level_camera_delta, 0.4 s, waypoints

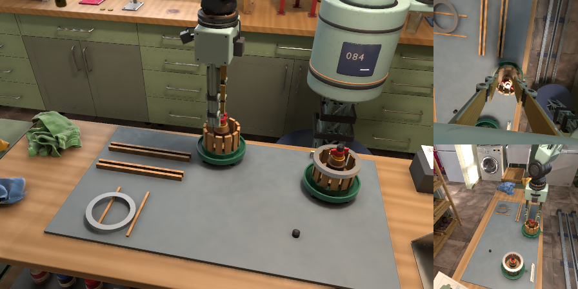R 5 530 802, 0 100 0, 23 1 97, 46. Camera 687, 1 62 78, 100 -1 0

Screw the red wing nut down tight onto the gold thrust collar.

R514505505500495500501
